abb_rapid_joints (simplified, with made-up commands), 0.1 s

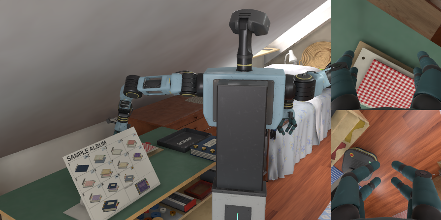R joints 101 44 -124 101 -87 62 -62, 469 -211 143, 0 0 -100, 42 -91 0, 20, tips 19 -18 131, 19 18 131, -19 18 131, -19 -18 131. L joints 66 85 -104 65 -89 49 -13, 338 694 72, 2 23 -97, 100 5 4, 112, tips 19 66 131, 19 -66 131, -19 -66 131, -19 66 132. Torso joints 792. Base. Camera -1497 -49 850, 93 23 -29, 24 -97 -3
T_ROB_R: MoveAbsJ [100.5,44.5,-124.2,100.5,-87.2,62.2,-61.6], v10, fine, tool0;
T_ROB_R: g_MoveTo 20.2;
T_ROB_R: Set_thumb [18.6,-18.1,130.8];
T_ROB_R: Set_index [18.6,18.2,130.9];
T_ROB_R: Set_middle [-18.6,18.3,130.9];
T_ROB_R: Set_ring [-18.6,-18.3,130.9];
T_ROB_L: MoveAbsJ [65.6,85.3,-103.5,64.6,-89.0,49.1,-13.0], v10, fine, tool0;
T_ROB_L: g_MoveTo 111.7;
T_ROB_L: Set_thumb [18.6,66.1,131.0];
T_ROB_L: Set_index [18.6,-66.4,131.1];
T_ROB_L: Set_middle [-18.6,-66.5,131.0];
T_ROB_L: Set_ring [-18.6,66.3,131.5];
Set_torso [791.9];
Set_base [0.0,0.0,0.0];

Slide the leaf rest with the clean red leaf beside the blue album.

T_ROB_R: Set_thumb [18.6,-18.4,130.3];
T_ROB_R: Set_index [18.6,18.4,130.5];
T_ROB_R: Set_middle [-18.6,18.4,130.5];
T_ROB_R: Set_ring [-18.6,-18.4,130.5];
T_ROB_L: MoveAbsJ [64.7,78.5,-101.9,56.2,-87.9,45.0,-35.6], v400, fine, tool0;
T_ROB_L: Set_thumb [18.6,65.3,130.7];
T_ROB_L: Set_index [18.6,-66.0,130.6];
T_ROB_L: Set_middle [-18.6,-66.4,131.1];
T_ROB_L: Set_ring [-18.6,65.7,131.8];
Set_base [0.1,0.0,0.0];
